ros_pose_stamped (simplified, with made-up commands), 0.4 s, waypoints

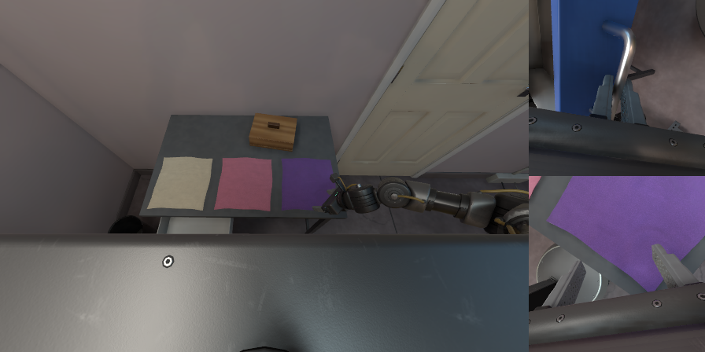R 376 -239 889, 30 30 -90, 71 -71 0, 88. L 114 317 719, 72 -1 -70, -70 0 -72, 12. Base. Head 0 63. Camera 115 0 1620, 45 0 -89, 0 -100 0
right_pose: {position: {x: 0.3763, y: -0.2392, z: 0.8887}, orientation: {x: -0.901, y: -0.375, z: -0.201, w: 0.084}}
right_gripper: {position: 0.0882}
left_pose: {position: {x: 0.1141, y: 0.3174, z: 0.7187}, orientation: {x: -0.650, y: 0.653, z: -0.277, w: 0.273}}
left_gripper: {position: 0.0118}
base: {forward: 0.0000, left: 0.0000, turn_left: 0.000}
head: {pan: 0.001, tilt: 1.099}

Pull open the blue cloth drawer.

right_pose: {position: {x: 0.3754, y: -0.2391, z: 0.8891}, orientation: {x: -0.901, y: -0.375, z: -0.202, w: 0.084}}
left_pose: {position: {x: 0.1020, y: 0.3173, z: 0.7177}, orientation: {x: -0.651, y: 0.655, z: -0.272, w: 0.270}}
left_gripper: {position: 0.0001}
base: {forward: 0.0001, left: 0.0000, turn_left: -0.001}
